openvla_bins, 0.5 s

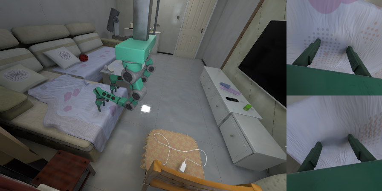R -401 -32 1418, -10 77 63, -25 59 -77, 80. L -478 145 1187, -10 77 63, -24 60 -77, 79. Base. Camera 1334, 9 -78 -63

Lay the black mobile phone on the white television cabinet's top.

146 136 121 128 128 128 196 139 135 121 128 128 128 196 128 128 128
